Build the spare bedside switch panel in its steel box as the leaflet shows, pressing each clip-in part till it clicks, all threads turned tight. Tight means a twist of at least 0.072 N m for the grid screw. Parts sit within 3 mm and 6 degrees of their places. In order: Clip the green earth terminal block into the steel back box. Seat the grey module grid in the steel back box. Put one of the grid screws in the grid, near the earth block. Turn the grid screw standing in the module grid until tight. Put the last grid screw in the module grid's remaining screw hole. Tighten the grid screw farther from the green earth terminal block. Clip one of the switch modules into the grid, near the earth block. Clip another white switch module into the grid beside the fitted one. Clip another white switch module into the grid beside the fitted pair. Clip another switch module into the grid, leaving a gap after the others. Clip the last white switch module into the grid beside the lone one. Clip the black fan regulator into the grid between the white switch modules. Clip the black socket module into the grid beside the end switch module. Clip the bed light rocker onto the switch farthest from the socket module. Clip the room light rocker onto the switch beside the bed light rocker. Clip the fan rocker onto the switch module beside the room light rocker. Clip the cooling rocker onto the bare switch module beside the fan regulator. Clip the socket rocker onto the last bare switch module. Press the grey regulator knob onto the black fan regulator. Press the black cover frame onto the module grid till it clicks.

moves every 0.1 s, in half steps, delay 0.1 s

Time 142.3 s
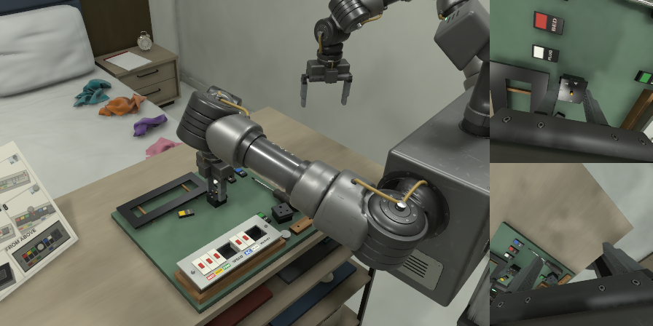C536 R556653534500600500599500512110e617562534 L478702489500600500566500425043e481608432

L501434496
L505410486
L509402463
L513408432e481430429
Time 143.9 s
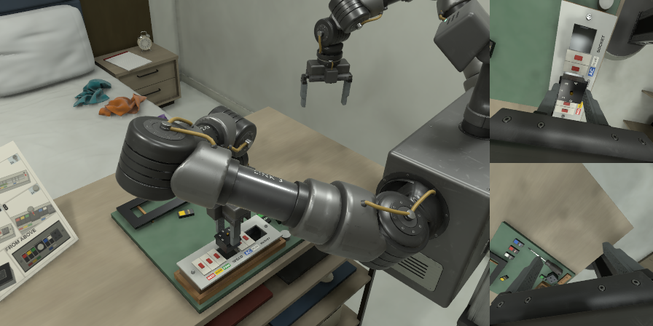C536 R556653534500600500599500512110e617562534 L489687432500600500566500425043e466592381

hold
hold
L502500499
hold
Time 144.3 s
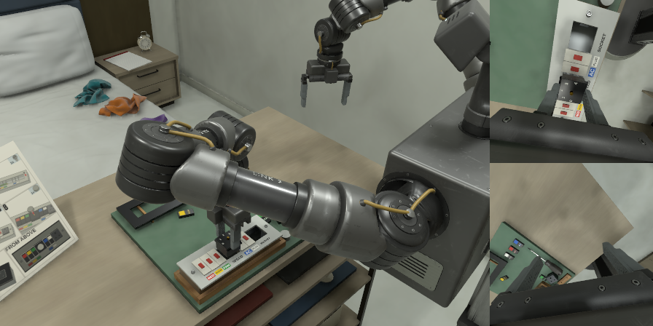C536 R556653534500600500599500512110e617562534 L489688431500600500566500425043e466594381

L500506500
L498510499
L499514498
L500512500
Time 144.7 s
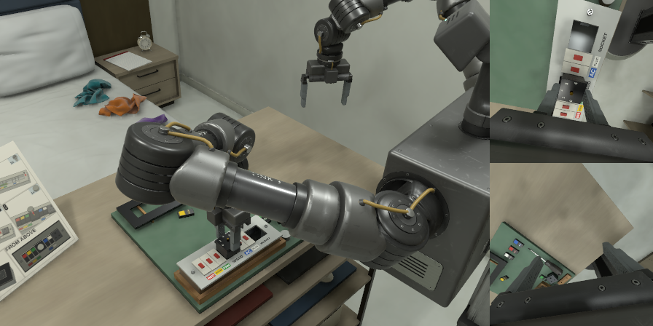C536 R556653534500600500599500512110e617562534 L489689431500600500566500425043e466595381

hold
hold
L502500499
hold
hold
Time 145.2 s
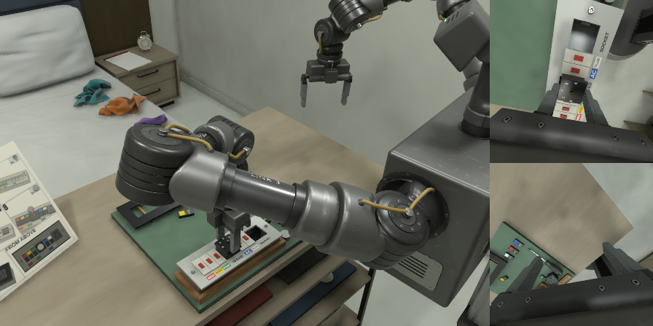C536 R556653534500600500599500512110e617562534 L489691431500600500566500425043e465596381

hold
L500512500
L500524500
L500532500
L500530500
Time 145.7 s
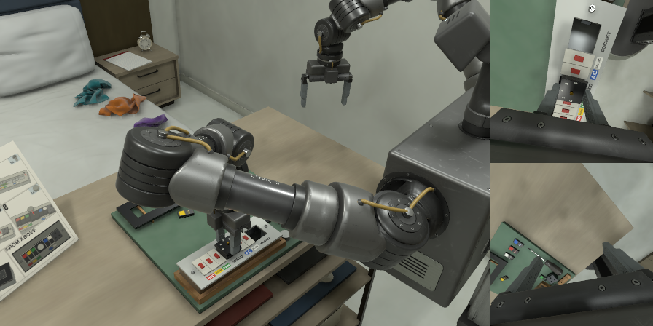C536 R556653534500600500599500512110e617562534 L489693431500600500566500425043e465598382

L502520499
L502516499
L502508499
L502500499e502490501
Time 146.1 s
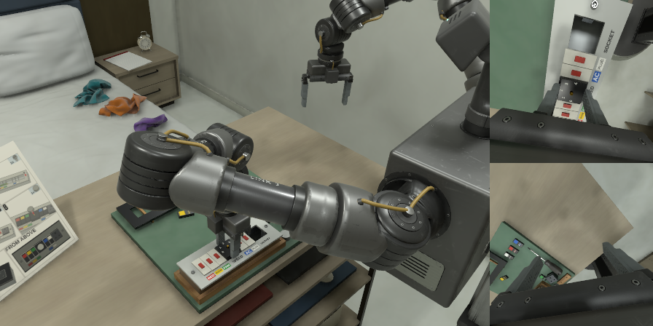C536 R556653533500600500599500512110e617562534 L489695431499600500566500425043e464600383

L502498499e502490501
hold
hold
L502498499500500500510
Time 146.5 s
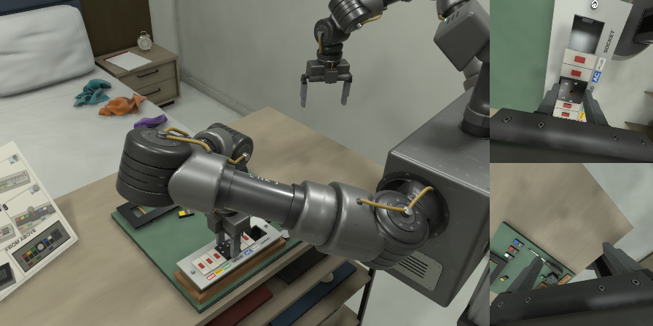C536 R556653534500600500599500512110e617562534 L489695431500600500566500425043e465599383

L502498499500500500509
hold
hold
L500490500
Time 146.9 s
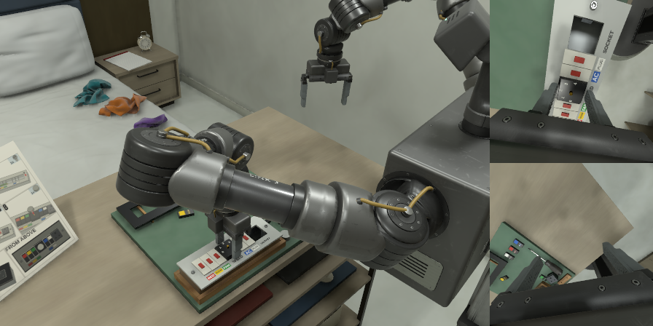C536 R556653534500600500599500512110e617562534 L489695431499600500566500425052e465598383

L501472502
L514464515500504500500
L535470538500508500500
L559488565500512500500
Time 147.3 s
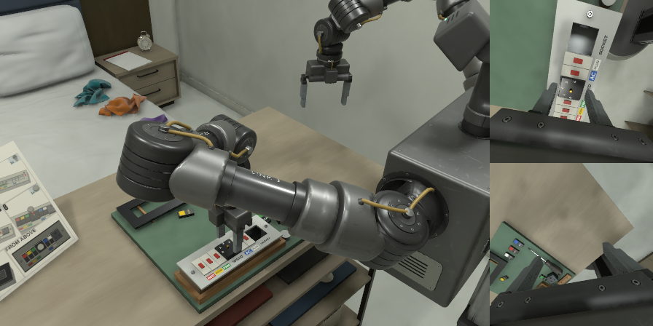C536 R556653533500600500599500512110e617562534 L491690433500600500565500424052e465595383

L577504587500516500500
L588516599499520498500e539500639
L591522602499522498500e550504642
L591524600500520500500
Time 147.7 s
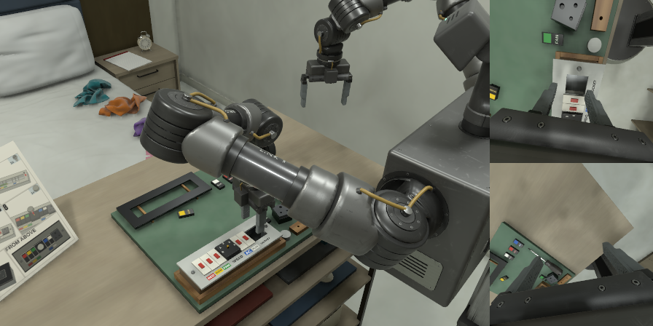C536 R556653534500600500599500512110e617562534 L506691451500600500556500417052e471594405

L588526597502520499500
L576524583502518499500
L558518563502512499500
L535510538502508499500
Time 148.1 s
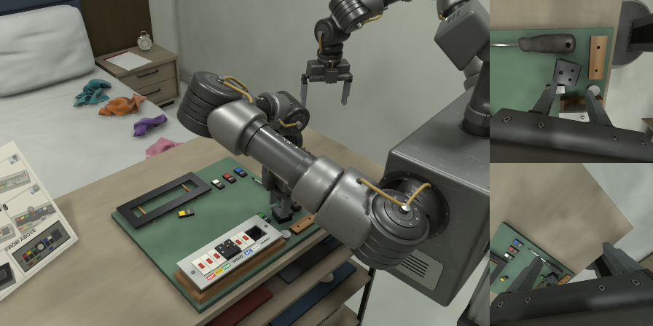C536 R556653534500600500599500512110e617562534 L522696469500600500544500410052e482597430

L514504515
hold
hold
hold
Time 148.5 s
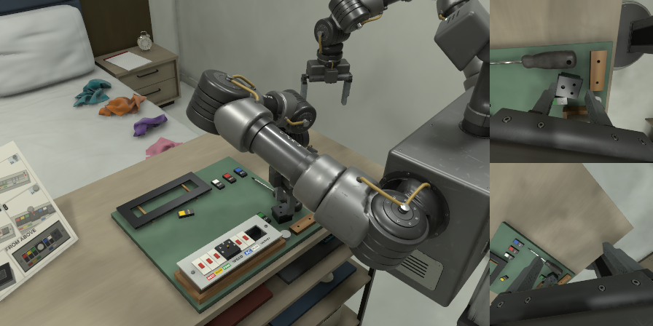C536 R556653534500600500599500512110e617562534 L526697472500600500542500409052e486599435

L495518503
L493534504e500520508
L493530504
L496512501
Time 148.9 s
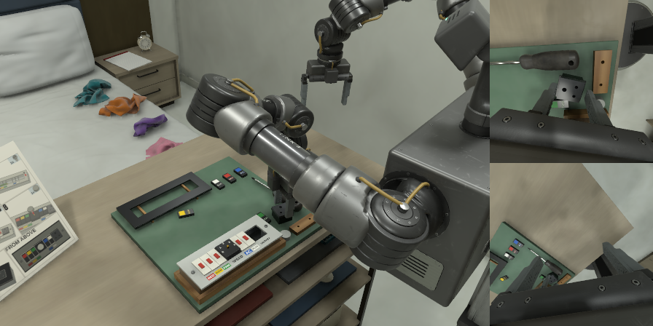C536 R556653534500600500599500512110e617562534 L525701473500600500542500409052e486601436

hold
hold
hold
L500500500500500500460
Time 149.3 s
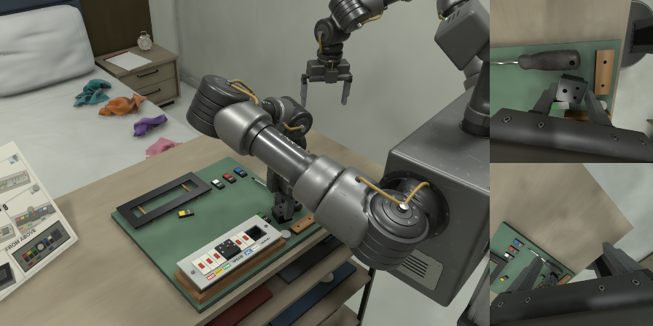C536 R556653534500600500599500512110e617562534 L524702473500600500542500409052e486602436

L500500500500500500460
L500500500500500500460
L499500498500500500490
L499496498500500500490
L499480498500500500490
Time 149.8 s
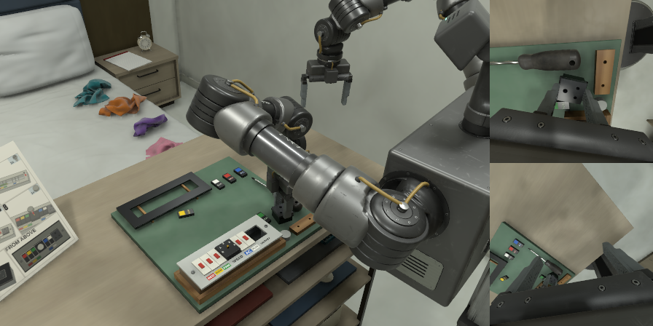C536 R556653534500600500599500512110e617562534 L524702473500600500542500409043e486602436

L497456495500498500500
L484434477500492500500
L470420456500486500500
L456422437498480501500
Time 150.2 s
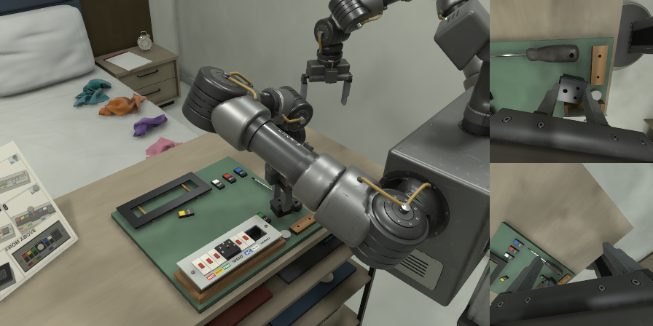C536 R556653534500600500599500512110e617562534 L522692470500600501545500411043e484596433

L449430425498478501500
L443450418498476501500e462460396
L443472420500476500500e465478400
L453506434500480500500
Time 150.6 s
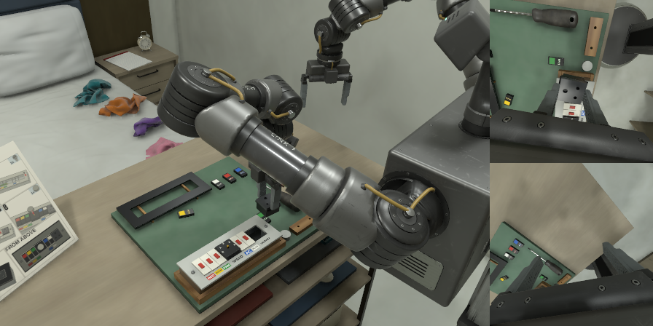C536 R556653534500600500599500512110e617562534 L512680455500600500559501419043e477586414

L466532451498484501500
L480546472498490501500
L491544488
L499526496
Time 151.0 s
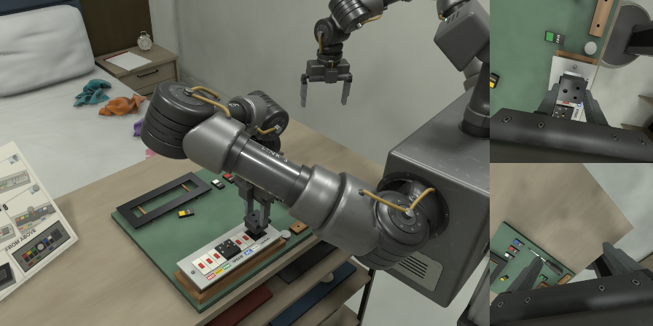C536 R556653534500600500599500512110e617562534 L506686446500600500566500425043e472590403

L502510499
hold
L500500500
hold
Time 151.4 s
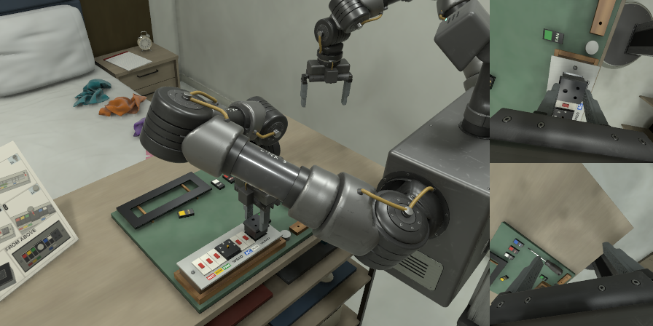C536 R556653534500600500599500512110e617562534 L506688446499600500566500425043e471592404

L500504500
L501508502
L501514502
L500514500
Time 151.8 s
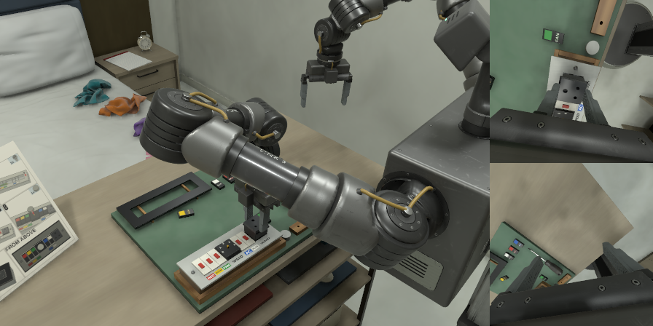C536 R556653534500600500599500512110e617562534 L506689446500600500566500425043e471593404

L500510500
L500504500
L500502500
hold
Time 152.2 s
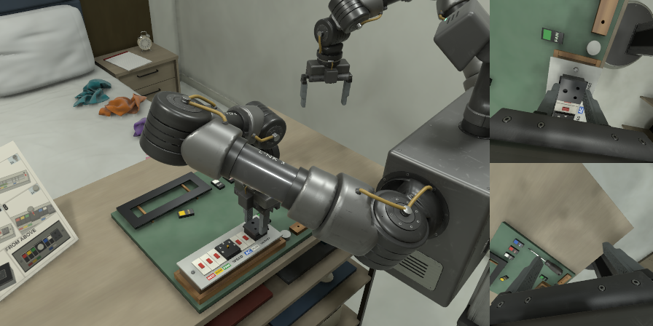C536 R556653534500600500599500512110e617562534 L506691446500600500566500425043e470595405

hold
L500512500
L500524500
L500532500
L500530500
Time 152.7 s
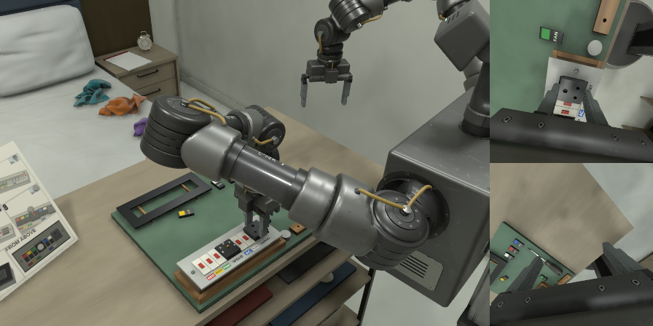C536 R556653534500600500599500512110e617562534 L506694446500600500566500425043e470597406

L502520499
hold
L500510500499500498500e501500502
L502502499
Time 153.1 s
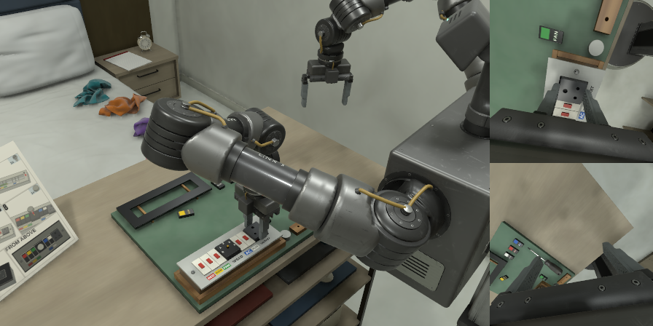C536 R556653533500600500599500512110e617562534 L506695446499600500566501425043e469598406

L502500499
hold
hold
hold
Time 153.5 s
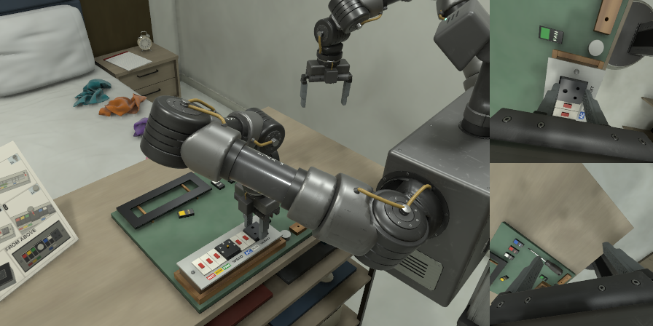C536 R556653534500600500599500512110e617562534 L506695446499600500566501425043e470597406

hold
L502500499499500498510
L502500499499500498509
hold
hold
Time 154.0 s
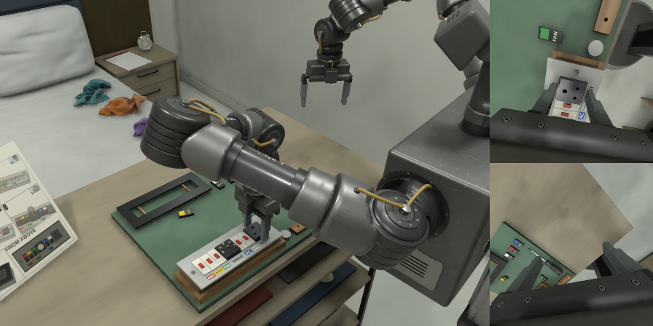C536 R556653534500600500599500512110e617562534 L506695446500600500566500425052e470597406

L498492501
L499478502
L496472516
L491480537
L485494568
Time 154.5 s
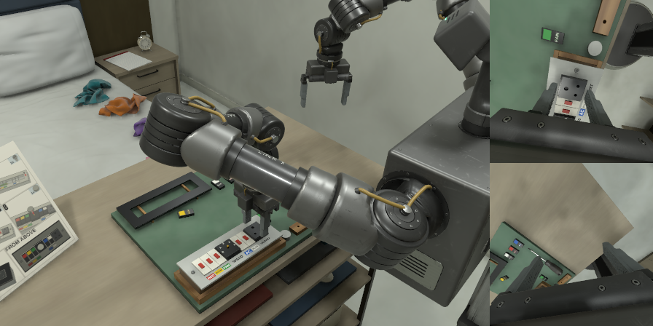C536 R556653534500600500599500512110e617562534 L505692447500600500566500425052e470595405

L475504594
L472508611e529510571
L469510618e538510579
L470512620
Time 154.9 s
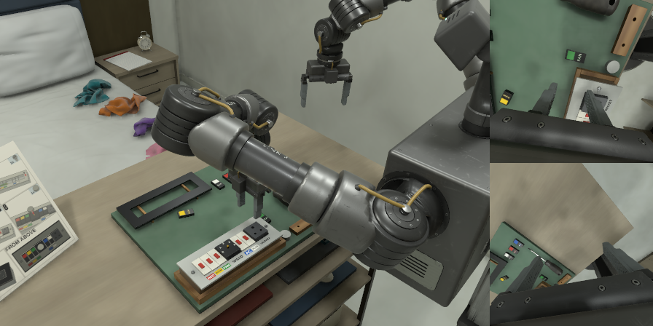C536 R556653534500600500599500512110e617562534 L501692464500600500566500425052e474596416

L470514620
L469516618
L468520620
L469520616
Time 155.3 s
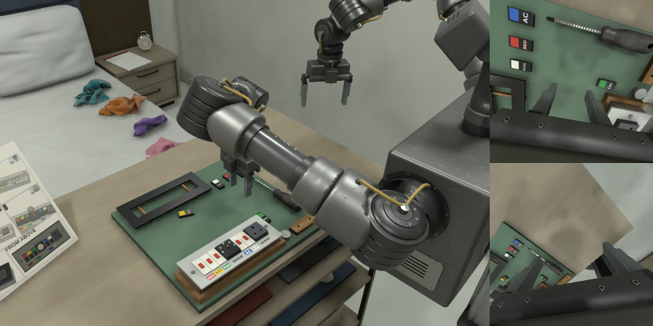C536 R556653534500600500599500512110e617562534 L495694488501600499566499425052e483601433

L471522609
L477520591
L483520567
L490514540
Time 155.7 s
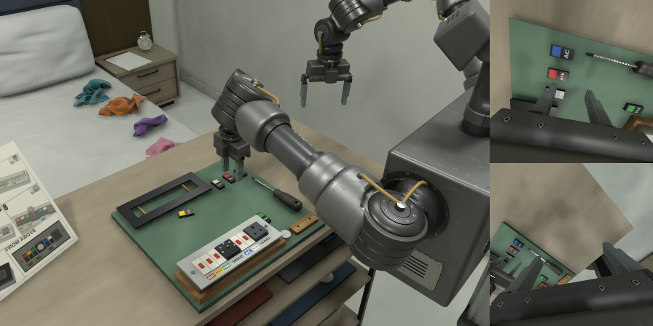C536 R556653534500600500599500512110e617562534 L489699510501600499566499425052e499610451

L494508516
hold
L498500499
hold
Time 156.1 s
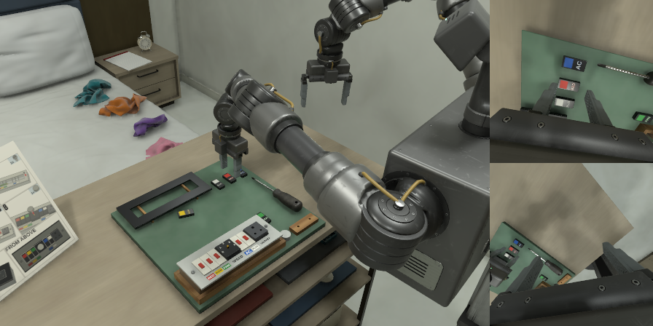C536 R556653534500600500599500512110e617562534 L488701515500600500566500425052e506614456

L500502500
L497516503
L493530504
L495536503
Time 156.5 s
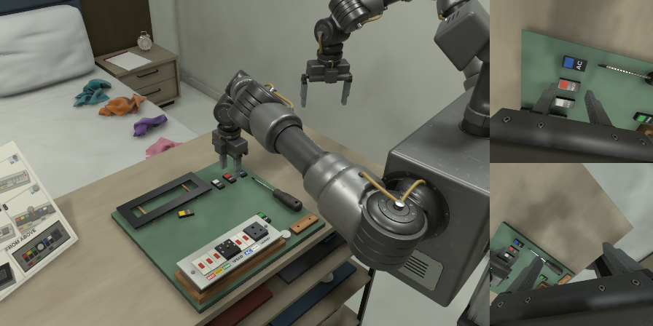C536 R556653534500600500599500512110e617562534 L487702515500600500566500425052e506615456

L499530502
L500518500
L500506500
hold
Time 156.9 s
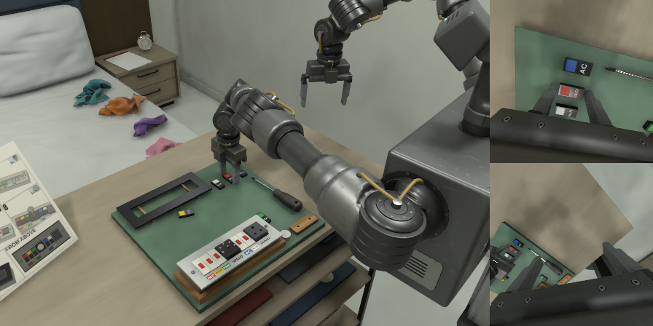C536 R556653534500600500599500512110e617562534 L487708516500600500566500425052e507620458

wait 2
L500500500500500500460
L500500500500500500460
L500500500500500500460
L500498500500500500460
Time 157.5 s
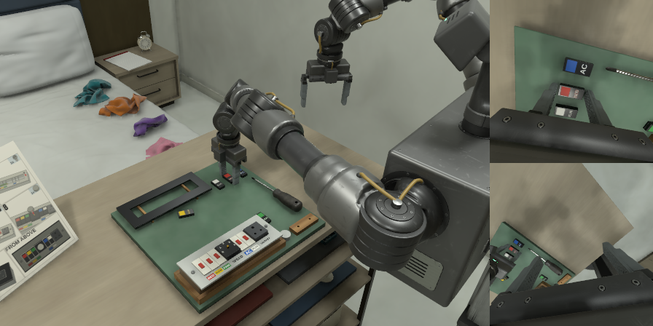C536 R556653534500600500599500512110e617562534 L487708516500600500566500425051e507620458

L499498498500500500490
L499500498500500500490
L498490492500500500490
L497472480
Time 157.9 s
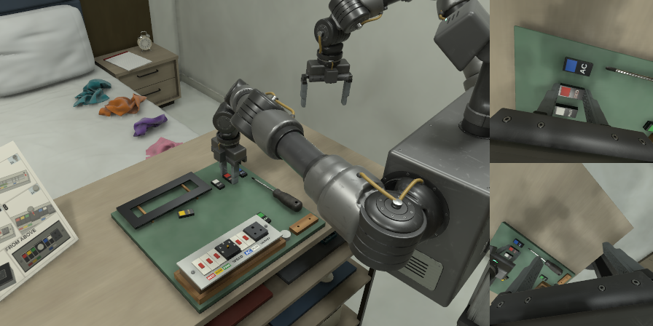C536 R556653534500600500599500512110e617562534 L487708516500600500566500425043e507620458

L493456450
L488452416
L485452388
L483458374e403442385
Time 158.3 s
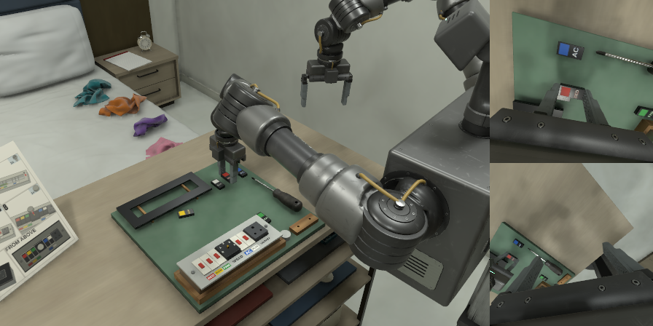C536 R556653534500600500599500512110e617562534 L486702509499600500566501425043e495611448

L484464370e417450383
L485468367e429460382
L485472367e439470380
L483476366e449474379
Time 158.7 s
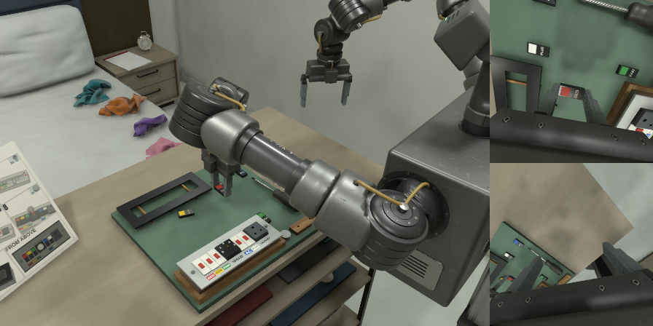C536 R556653534500600500599500512110e617562534 L482693481499600501566501425043e477601424

L480480364
L482484364
L482488364
L482492364
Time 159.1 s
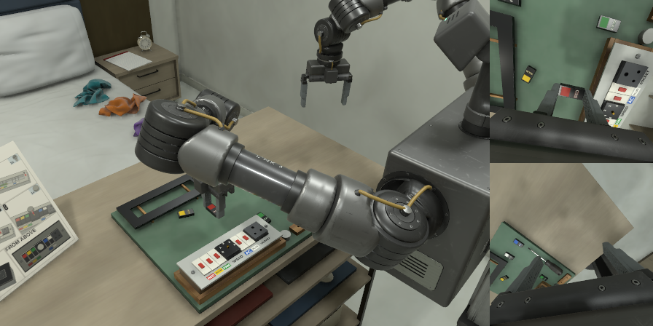C536 R556653534500600500599500512110e617562534 L479689455500600501566501425043e468597398

L483500366e488502371
L484510372
L488518393
L491528428
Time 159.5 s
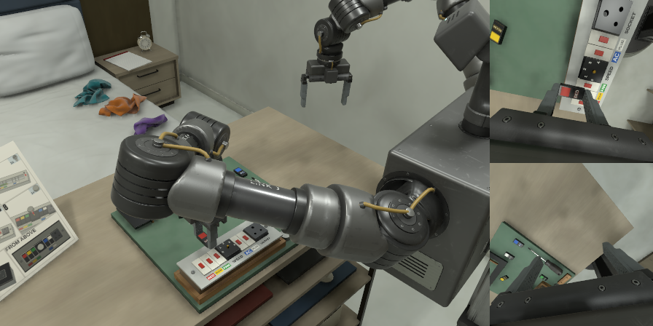C536 R556653534500600500599500512110e617562534 L475688428500600501566501425043e465597372

L494526462
L498516486
hold
hold
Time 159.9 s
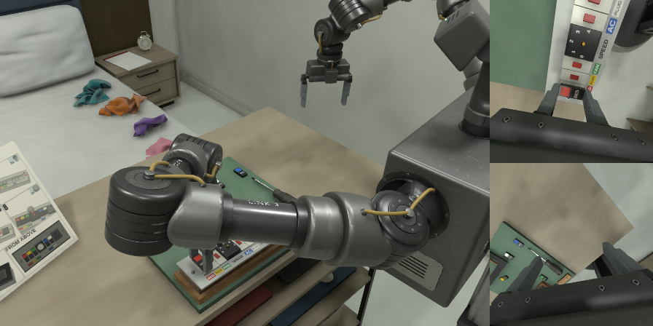C536 R556653534500600500599500512110e617562534 L474693418500600500566500425043e464602362

hold
L500502500
L498506501
L500512500
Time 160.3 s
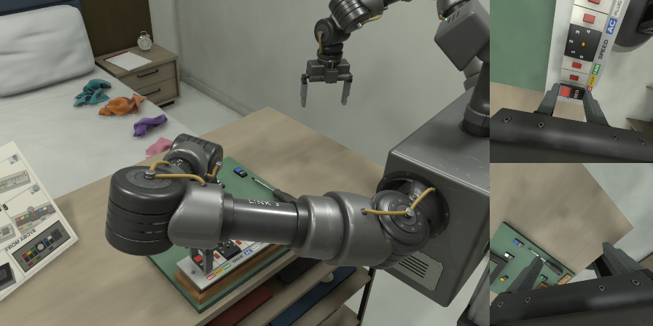C536 R556653534500600500599500512110e617562534 L474693418500600500566500425043e464602363

L500514500
L502516499
L500514500
L500516500
